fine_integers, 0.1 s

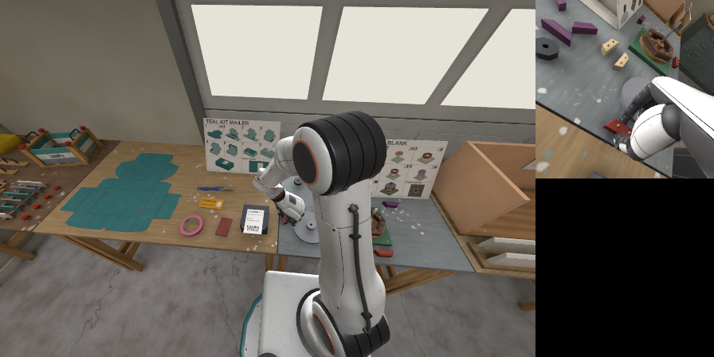R 459 112 23, 0 15 -99, -1 -99 -15, 6, tips 22 46 175, 24 85 177, 8 62 102, -14 57 91, -30 56 82. Base. Camera 19 164 799, 65 6 -76, 9 -100 0
45922,11200,2301,-29875,181,-29,642,2166,4587,17545,2397,8520,17675,779,6199,10195,-1403,5687,9075,-3008,5638,8157,0,0,0

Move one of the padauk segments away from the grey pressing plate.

46312,11073,2930,-29855,370,-32,0,2256,5766,17208,2537,7397,17324,776,6197,9768,-1403,5685,8696,-2909,5730,7829,2,1,2
